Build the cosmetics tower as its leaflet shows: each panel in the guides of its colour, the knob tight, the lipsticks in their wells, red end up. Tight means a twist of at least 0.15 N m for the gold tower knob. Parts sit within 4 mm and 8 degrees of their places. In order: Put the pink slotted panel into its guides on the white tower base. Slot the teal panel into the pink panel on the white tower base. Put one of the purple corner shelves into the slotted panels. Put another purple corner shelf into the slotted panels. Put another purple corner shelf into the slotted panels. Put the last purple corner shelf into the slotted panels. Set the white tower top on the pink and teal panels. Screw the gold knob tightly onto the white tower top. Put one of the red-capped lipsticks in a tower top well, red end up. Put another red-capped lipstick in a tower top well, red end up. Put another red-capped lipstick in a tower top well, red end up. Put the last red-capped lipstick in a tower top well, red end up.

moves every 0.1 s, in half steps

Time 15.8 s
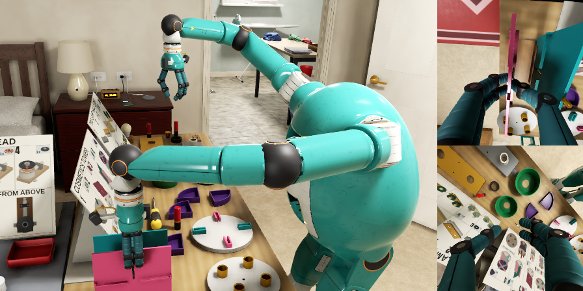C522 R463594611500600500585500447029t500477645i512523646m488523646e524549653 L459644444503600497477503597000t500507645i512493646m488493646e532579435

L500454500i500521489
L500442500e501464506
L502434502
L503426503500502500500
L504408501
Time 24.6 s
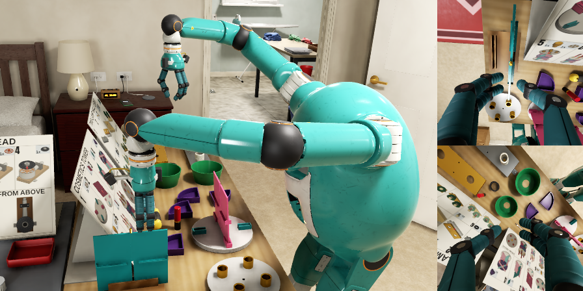C522 R463594611500600500585500447029t500477645i512523646m488523646e524548653 L462632462501600497477503597021t500520645i512481647m488482647e531571437

L500556502t500498500i500502500m500501500
L500552500500500498500t500493498i500506498m500506498
L500538500t500488495i500510497m500511497
L500524502t500502501i500499501m500499501
L500512502
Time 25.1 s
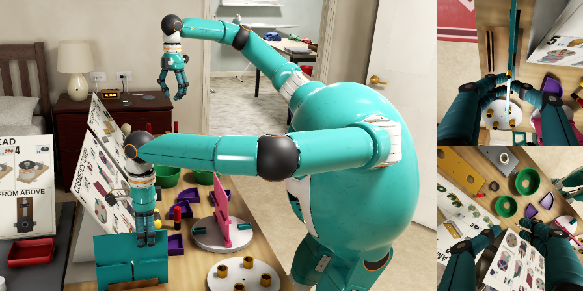C522 R463594611500600500585500447029t500477645i512523646m488523646e524548653 L462644463502600497477504597003t500510642i512489644m488490645e530576437

Lt500509504m500493502
hold
Lt500497500i500504500m500504500
Lt500494500i500505500
Li500505500m500505500
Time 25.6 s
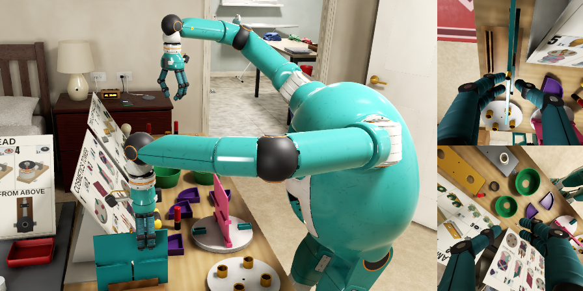C522 R463594611500600500585500447029t500477645i512523646m488523646e524548653 L463645463502600497477504597014t500517646i512485647m488485647e530577437

Lt500495500i500505500m500505500
Lt500495500i500505500m500505500
Lt500495500i500505500m500505500
Lt500495500i500506500m500505500
Lt500495497i500504498m500504498
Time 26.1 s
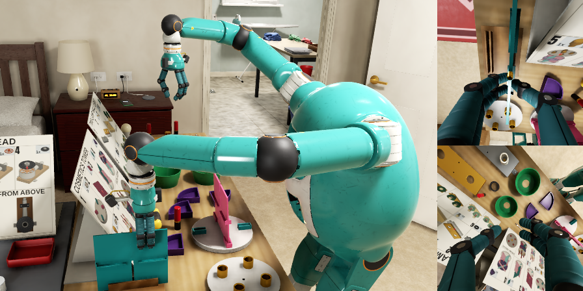C522 R463594611500600500585500447029t500477645i512523646m488523646e524548653 L462644463502600497477504597001t500510646i512492647m488491647e530577437

Lt500484491i500512494m500512494
Lt500475484i500520489m500519489
L500498500t500473483i500522488m500521489
L500486500t500473483m500521489
L500472500
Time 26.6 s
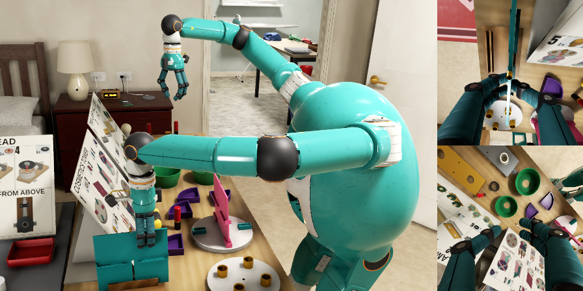C522 R463594611500600500585500447029t500477645i512523646m488523646e524548653 L463644463502600497477504597000t500508645i512493646m488493646e530576437

L500456500
L502444500t500474484
L503438503
L505432505500500502500
L507422506
